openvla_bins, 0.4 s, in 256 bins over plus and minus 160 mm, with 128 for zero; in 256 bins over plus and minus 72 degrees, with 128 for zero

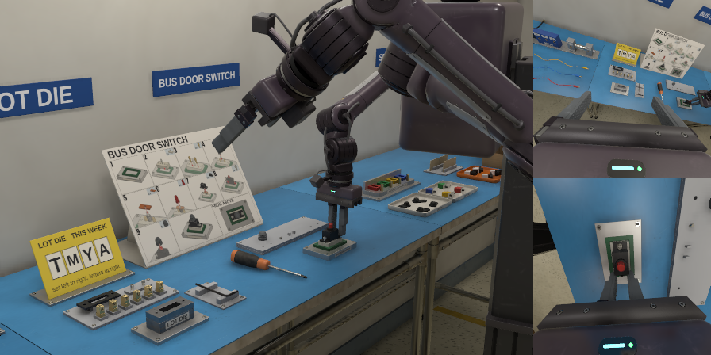R 181 133 1657, -1 97 26, -76 -17 63, 18. L -28 -71 956, -55 48 68, 59 -36 72, 110. Base. Camera 1510, 0 -97 -26

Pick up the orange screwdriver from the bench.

128 126 127 128 128 128 53 128 128 128 128 128 128 255 128 128 128
